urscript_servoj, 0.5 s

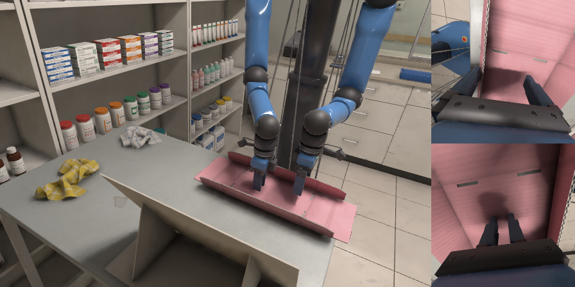R joints -31 19 67 0 -86 -59, 481 25 835, 0 0 -100, -100 0 0, 25. L joints -9 3 96 0 -100 -82, 447 159 877, -1 0 -100, 100 -1 -1, 94. Torso joints 781. Base. Camera 1242 257 1439, -76 -41 -50, -50 87 4
servoj([-0.5396, 0.3363, 1.1692, -0.0008, -1.5043, -1.0265]) # right
rq_move(188) # right
servoj([-0.1495, 0.0512, 1.6818, 0.0035, -1.7416, -1.4265]) # left
rq_move(0) # left
set_torso([0.781])
set_base([0.000, 0.000, 0.0000])

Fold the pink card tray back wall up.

servoj([-0.5394, 0.3404, 1.1328, -0.0008, -1.4791, -1.0302]) # right
rq_move(187) # right
servoj([-0.1410, 0.1091, 1.5483, 0.0016, -1.6613, -1.4306]) # left
set_torso([0.780])
